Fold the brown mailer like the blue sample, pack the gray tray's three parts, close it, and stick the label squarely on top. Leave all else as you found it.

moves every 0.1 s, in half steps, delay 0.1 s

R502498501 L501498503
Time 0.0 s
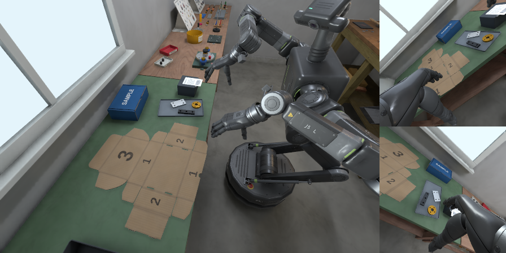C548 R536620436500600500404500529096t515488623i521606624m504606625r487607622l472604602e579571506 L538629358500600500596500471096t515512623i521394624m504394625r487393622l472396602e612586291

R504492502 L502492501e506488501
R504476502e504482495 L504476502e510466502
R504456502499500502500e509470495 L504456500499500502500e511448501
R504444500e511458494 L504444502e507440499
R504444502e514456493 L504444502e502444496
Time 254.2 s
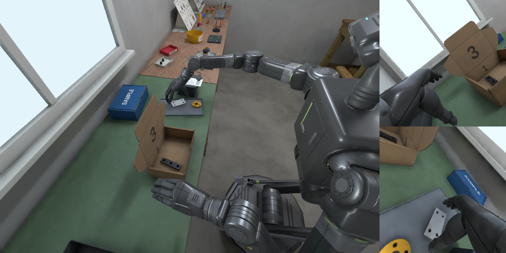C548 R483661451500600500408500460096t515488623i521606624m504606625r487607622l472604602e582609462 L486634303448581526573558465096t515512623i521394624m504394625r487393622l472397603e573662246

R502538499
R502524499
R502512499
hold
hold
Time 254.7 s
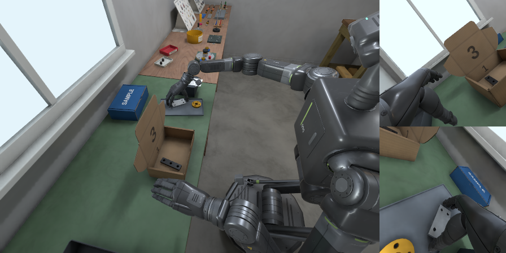C548 R484667451499600500408499460096t515488623i521606624m504606625r487607622l472604602e582612461 L486634303448581526573558465096t515512623i521394624m504394625r487393622l472397603e573662246

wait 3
Rt500509501i500496501m500496500r500496500l500497502
Rt500515501i500491501m500491500r500490500l500493504
Rt500509501i500488501m500488500r500488500l500491505
Rt500502500i500490500m500487500r500489500l501491504
Rt500505500i500501500m500500501r500497500l500498501
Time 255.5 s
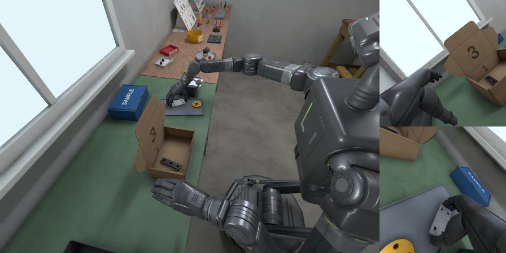C548 R483667451499600500408499460084t515499624i521596626m504600625r488597622l472597606e582612461 L486634303448581526573558465096t515512623i521394624m504394625r487393622l472397603e573662246

Rt500518501i500498501m500502501r500499500
Rt500528500i499492502m500501501r500499500
Rt500530499i499486502m500497501r500496501
Rt500527498i500484501m500495500r500494501
Rt500527498i500483501m500493500r501494501l500499500
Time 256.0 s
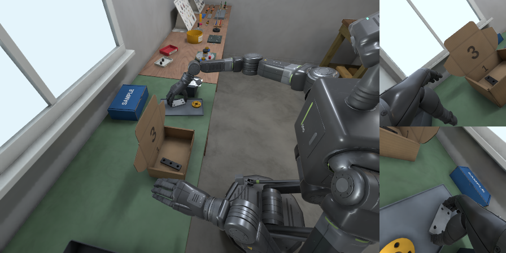C548 R484667451499600500408499460079t516503625i521598626m504598625r487597621l472595607e582612461 L486634303448581526573558465096t515512623i521394624m504394625r487393622l472397603e573662246

Rm500494500
hold
hold
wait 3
R502492499
R502470499e500480504
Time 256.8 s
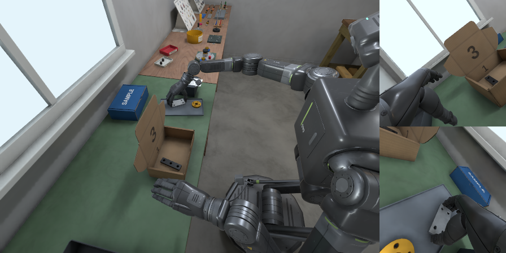C548 R484667451499600500408499460079t516503625i521597626m504597625r488597622l472594607e582612461 L486634303448581526573558465096t515512623i521394624m504394625r487393622l472397603e573662246

R502440499
R502408499
R503394497
R504392489500498500500
R509404472499492498500e498456501
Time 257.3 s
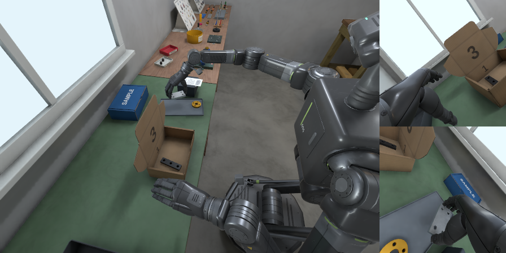C548 R484649451499600500408499460079t516503625i521597625m504597625r488597622l472594607e582604463 L486633303448581526573558465096t515512623i521394624m504394625r487393622l472397603e573662246

R515430445500486500500
R521456420500480500500t499528497
R527478403500474500500
R527488398500472500500
R528494396500472500500e490498493
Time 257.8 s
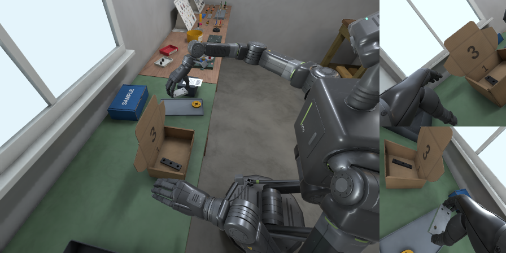C548 R488636434500600500416500446079t515503624i521597625m504597625r488597622l472594607e583598463 L486634303448581526573558465096t515512623i521394624m504394625r487393622l472397603e573662246

R525494395500472500500t500526498r500495500e484496489
R519494395500472500500e474498481
R511498397499472498500t500524499i500486501m500496500e466502473
R503498394497472499500e458502464
R495502395500472500500t499523499e452504456
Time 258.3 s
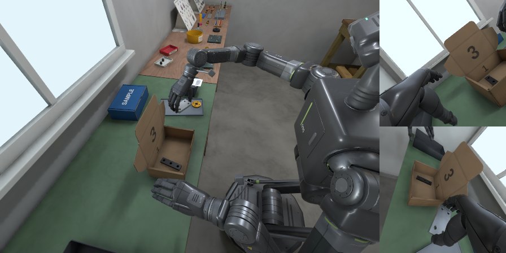C548 R492636404500600500434500425079t515503624i521596625m504597625r487597621l472594607e575598458 L486634303448581526573558465096t515512623i521394624m504394625r487393622l472397603e573662246

R487502396500472500500e445504446
R480504397500472500500t500525499e441506437
R474506398498472501500t501527498i500485501m500495500r501494501e439506427
R471506401498474501500t501528498e443506422
R475510410498476501500e450506422
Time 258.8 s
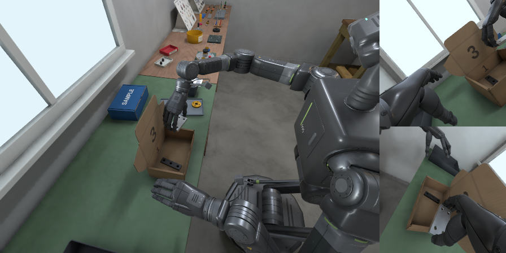C548 R486637378500600500454500411079t515503624i521596625m504597625r488597622l472594607e560599441 L486634303448581526573558465096t515512623i521394624m504394625r487393622l472397603e573662246

R481518428501480502500t501527498r500495501
R489530457501488502500
R497534484t501526499
R500522500
R501506502t501525499i499486502r500496500
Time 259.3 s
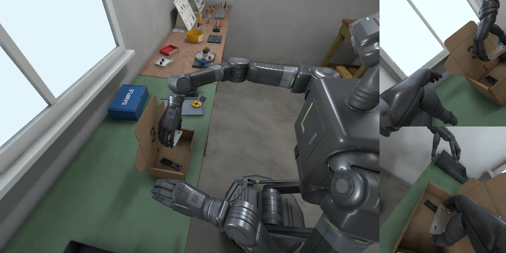C548 R483644368500600500463500407079t515503624i521596625m504597625r487597622l472594607e555602432 L486634303448581526573558465096t515512623i521394624m504394625r487393622l472397603e573662246

Rt501526498i499485501
Rt501527498
Ri500484501r501495501
hold
R503496503
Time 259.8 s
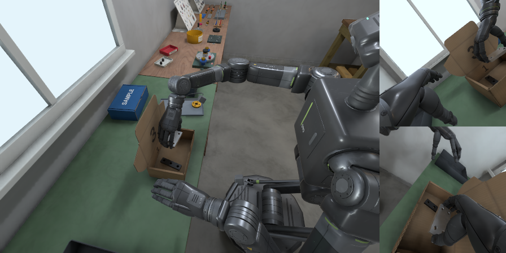C548 R483644368500600500462500407079t515503624i521597625m504597625r487597622l472594607e555603431 L486634303448581526573558465096t515512623i521394624m504394625r487393622l472397603e573662246

R504496505
hold
hold
hold
R502534505500502500500
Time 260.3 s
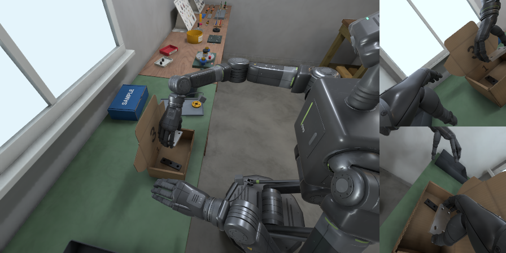C548 R483644368500600500462500407079t515503624i521596625m504597625r488597622l472594607e556603432 L486634303448581526573558465096t515512623i521394624m504394625r487393622l472397603e573662246

R504570509500506500500
R504590509
R504582505e506540499
R503564501e503530497
R503542501e503520497
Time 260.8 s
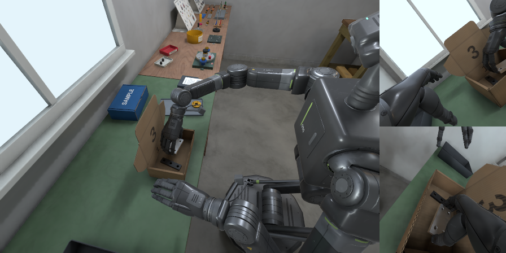C548 R484662369500600500460500408079t515503624i521596625m504597625r488597622l472594607e557611432 L486634303448581526573558465096t515512623i521394624m504394625r487393622l472397603e573662246

R503520501
hold
Rt502527498r500496500
hold
hold
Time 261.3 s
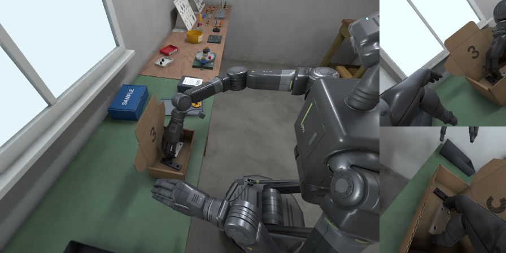C548 R484666369500600500460500408079t516503624i521597625m504597625r487597622l472594607e557614432 L486634303448581526573558465096t515512623i521394624m504394625r487393622l472397603e573662246

Rt500513500i500492501m500497500r500498500
Rt499500500i500499500m500500501r500500501
Rt499499500i500501500m500501500r500501500l500501500
Rt500499500i500502500m500502500r500502500l500502499
Rt500499500i500502500m500503499r500503500l500502499
Rt500498500i500502500m500503500r500503500l500502499
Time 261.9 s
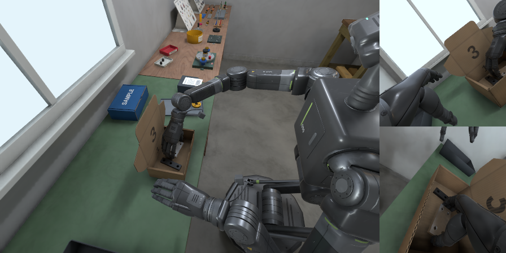C548 R484666369500600500460500408083t515500624i521599625m504599625r487598622l472595607e557614432 L486634303448581526573558465096t515512623i521394624m504394625r487393622l472397603e573662246

Rt500493500i500503500m500504500r500504500l501503499
Rt500494500i500501500m500501500r500502500l501503499
Rt500497500i500498500m500498500r500499500l500503499
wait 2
R503494501m500499500
R504472498l500501500
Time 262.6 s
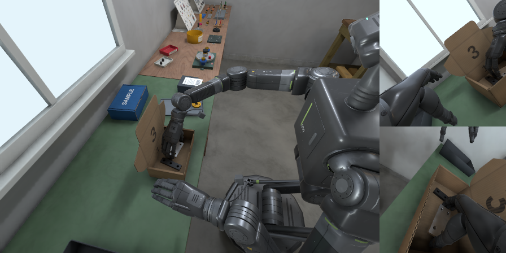C548 R484666369500600500460500408091t515494624i521599625m504600625r487601622l472600605e557614432 L486634303448581526573558465096t515512623i521394624m504394625r487393622l472397603e573662246

R504434494
R504426494
R505454496
hold
hold
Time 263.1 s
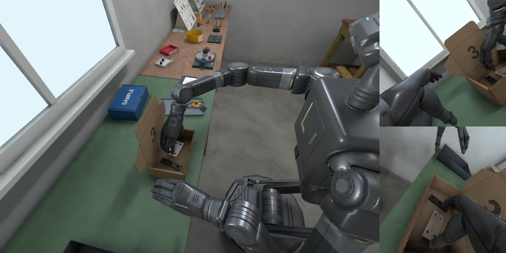C548 R484655368500600500460500408091t515494624i521599625m504600625r487601622l472600604e557609433 L486634303448581526573558465096t515512623i521394624m504394625r487393622l472397603e573662246

hold
R505454498t500504500i500496500m500497500r500498500e497472503
R507414497t500506500i500493500m500495500r500496500l500496502e495452504
R510408507m500495500r500496500l500494503e503452512
R516438526500502500500i500498500m500499500r500495500
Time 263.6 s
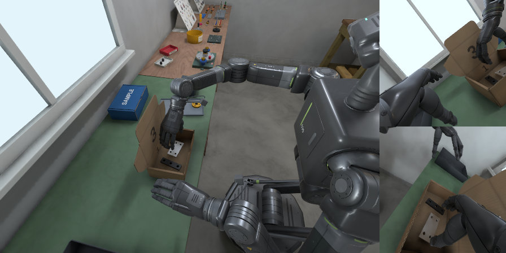C548 R485643368500600500460500408080t516499624i521593625m504595625r487597622l472597606e556602434 L486634303448581526573558465096t515512623i521394624m504394625r487393622l472397603e573662246

R522466560t500507501i500496501m500498500r500495500
R530484587499502498500t500502500i500499500m500497500
R534494605499502498500
R534496605500502500500e554502568
R537498606500504500500i500501500e555500565
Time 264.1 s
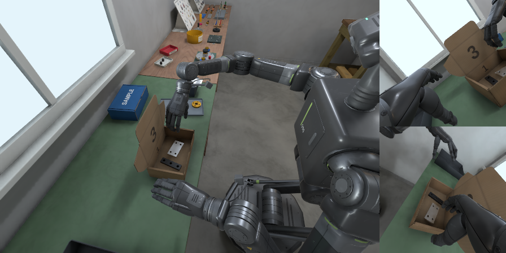C548 R491638386500600500458500409075t515502624i521591625m504592625r487592622l472594607e563601445 L486634303448581526573558465096t515512623i521394624m504394625r487393622l472397603e573662246

R537496606e557498560
R535496607500502500500
R535496607500502500500
R535498607
R537496606500502500500
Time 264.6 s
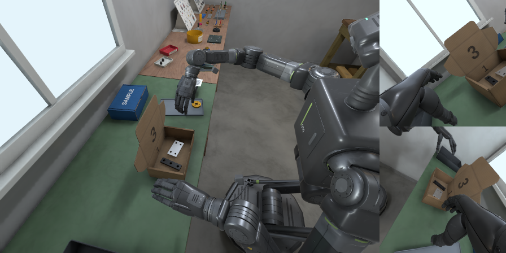C548 R500638413499600500456499410075t516502624i521592625m504592625r487592622l472594607e578602460 L486634303448581526573558465096t515512623i521394624m504394625r487393622l472397603e573662246

R535496607500504500500
R535498607e548494529
R534502605502502499500
R533514597502502499500
R526542572
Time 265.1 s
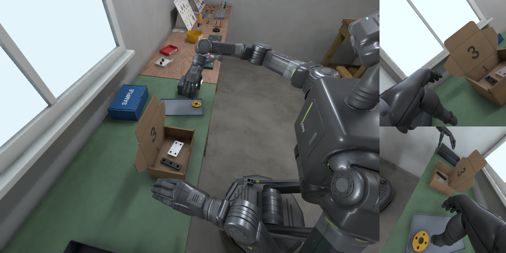C548 R508639440499600500454500411075t516502624i521592625m504592625r487592622l472594607e591602468 L486634303448581526573558465096t515512623i521394624m504394625r487393622l472397603e573662246

R516570545
R507594521
R502598505500502500500e505534498
R502566499
R503524497
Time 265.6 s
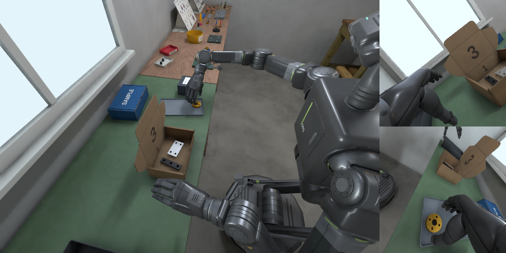C548 R511659449500600500453500412075t516502624i521592625m504592625r487592622l472594607e596609470 L486634303448581526573558465096t515512623i521394624m504394625r487393622l472397603e573662246

hold
hold
hold
R500498500
R500500500
R503516501
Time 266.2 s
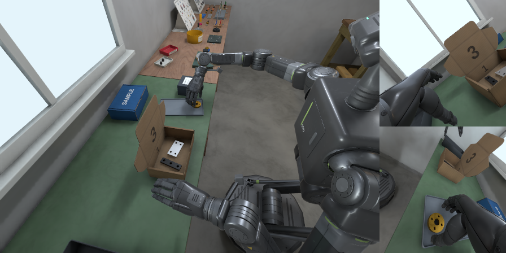C548 R511660449500600500453500412075t516502624i521592625m504592625r487592622l472594607e596610470 L486634303448581526573558465096t515512623i521394624m504394625r487393622l472397603e573662246

R507530501
R507534501
R503526501
R502512499
R502504499
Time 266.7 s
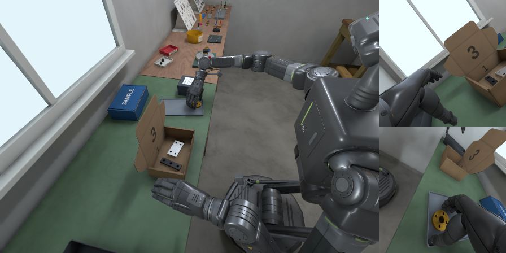C548 R511667449500600500453500412075t516502624i521592625m504592625r487592622l472594607e596613469 L486634303448581526573558465096t515512623i521394624m504394625r487393622l472397603e573662246

R502500499
hold
Rt499500500
Rt499506500i500493500m500494500r500495500l500495502
Rt500512500i500488500m500489500r500490500l500489502
Rt500512500i500487500m500488500r500489500l501488501
Rt500512500i500494500m500489500r500489500l500490500
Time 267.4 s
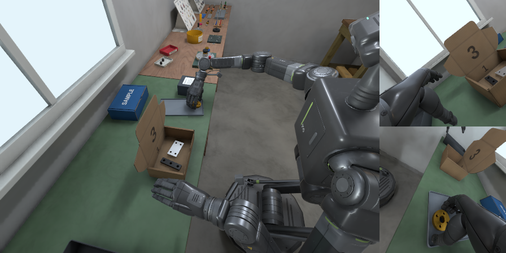C548 R511667449499600500453499412065t515506624i521585625m504586625r487587622l472588609e596613469 L486634303448581526573558465096t515512623i521394624m504394625r487393622l472397603e573662246

Rt500504500i500501500m500495500r500495500l500497500
Rt500499500m500501500r500496500l500498500
Rt501508500i500495500m500498500r500496500l500497500
Rt501518498i500488499m500496499
Rt502526495i499485498m500493498
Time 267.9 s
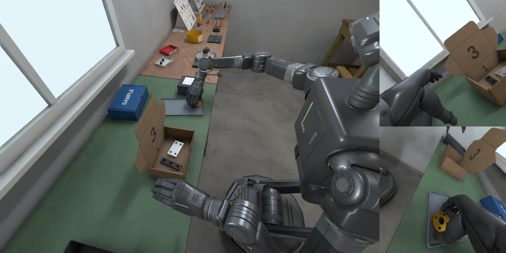C548 R511667449500600500453500412053t515512624i521581625m504579625r487576622l472578609e596613469 L486634303448581526573558465096t515512623i521394624m504394625r487393622l472397603e573662246

Ri499488498m501492498
Rt502526495i499485498m501489499r500497500l500497500
Rt501525495m501489498
hold
Rt501524495i499486498
Rt501523496i499487498m500490498
Rt501522496m500491498
Rt501521496i500488498
Rt501520496
R502486499i500489498
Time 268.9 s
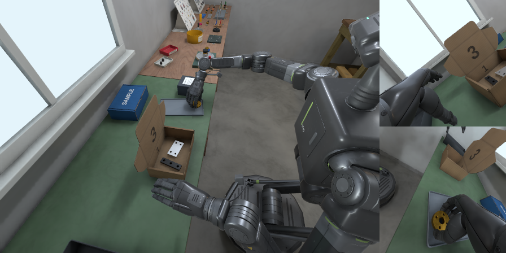C548 R511667449500600500453500412048t515515624i521578625m503579625r487571622l472574609e596613469 L486634303448581526573558465096t515512623i521394624m504394625r487393622l472397603e573662246

R502462499t500519497
R500428500
R502402499e499460507
R501390493e496454506
R497394484e489458500
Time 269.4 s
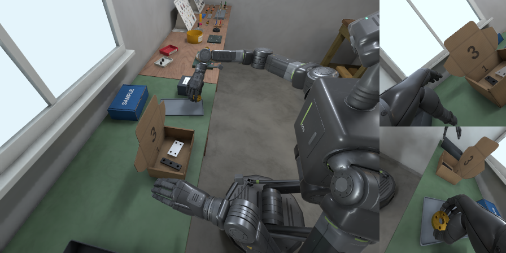C548 R511650449500600500453500412048t515514624i522578625m503578625r487571622l472574609e596606470 L486634303448581526573558465096t515512623i521394624m504394625r487393622l472397603e573662246

R488414464500502500500e482468495
R479440439500506500500
R473466416500508500500
R469484402500508500500
R468492398500508500500
